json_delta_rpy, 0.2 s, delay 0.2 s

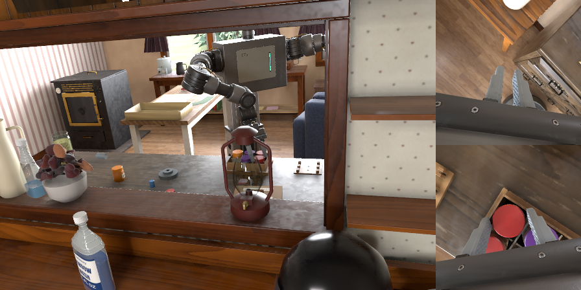R 504 -183 72, 40 5 -92, 15 -99 0, 58. L 526 344 171, 43 -3 -90, -7 -100 0, 16. Camera 1903 -794 753, -89 27 -37, 33 94 -10

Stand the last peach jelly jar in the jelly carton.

{"right": {"position": {"x": -9.7, "y": -24.7, "z": 31.2}, "rotation": {"roll": 0.1, "pitch": -0.1, "yaw": -3.6}}}
